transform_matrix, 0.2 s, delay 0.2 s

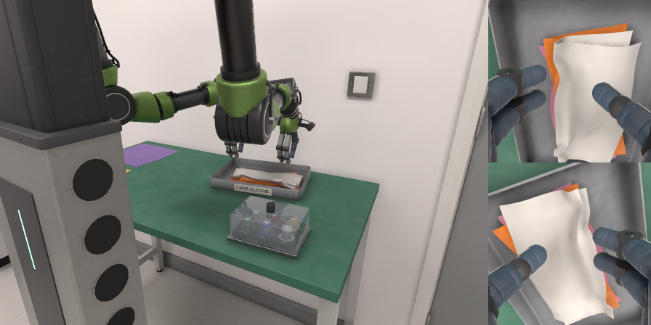R 575 -108 119, 0 0 -100, -100 -3 0, 38, tips 0 -28 146, 12 27 147, -12 27 147. L 528 71 119, 0 0 -100, 99 17 0, 37, tips 0 28 146, 12 -27 147, -12 -27 147. Base. Camera -348 -538 469, 78 52 -35, 55 -83 0
right matrix: 0.031 -1.000 0.002 0.575 -1.000 -0.031 0.004 -0.108 -0.004 -0.003 -1.000 0.119; gripper: 0.038; thumb: 0.000 -0.028 0.146; index: 0.012 0.027 0.147; middle: -0.012 0.027 0.147
left matrix: -0.166 0.986 0.000 0.528 0.986 0.166 -0.001 0.071 -0.001 0.000 -1.000 0.119; gripper: 0.037; thumb: 0.000 0.028 0.146; index: 0.012 -0.027 0.147; middle: -0.012 -0.027 0.147
base: 0.000 0.000 0.000

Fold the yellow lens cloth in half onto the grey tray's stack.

right matrix: 0.038 -0.999 0.002 0.580 -0.999 -0.038 0.004 -0.104 -0.004 -0.002 -1.000 0.133
left matrix: -0.144 0.990 -0.001 0.535 0.990 0.144 0.000 0.074 0.000 -0.001 -1.000 0.132
